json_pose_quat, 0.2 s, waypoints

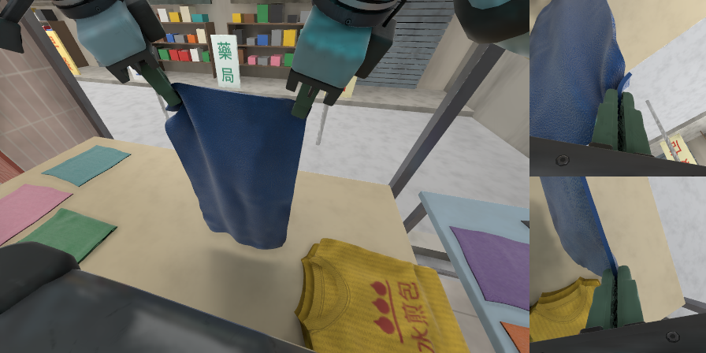R 406 37 1307, 47 23 -85, 88 -12 45, 3. L 403 248 1305, 47 -2 -88, 69 64 35, 3. Base. Head 15 42. Camera 149 22 1401, 72 19 -67, 26 -97 0
{"right": {"position": [0.406, 0.037, 1.307], "rotation": [0.078, 0.704, 0.657, 0.259], "gripper": 0.003}, "left": {"position": [0.403, 0.248, 1.305], "rotation": [0.221, 0.416, 0.877, 0.096], "gripper": 0.003}, "base": [0.000, 0.000, 0.000], "head": [0.262, 0.732]}

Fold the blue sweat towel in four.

{"right": {"position": [0.406, 0.037, 1.308], "rotation": [0.079, 0.703, 0.657, 0.260], "gripper": 0.000}, "left": {"position": [0.402, 0.248, 1.306], "gripper": 0.005}, "base": [-0.004, 0.011, 0.000], "head": [0.263, 0.730]}
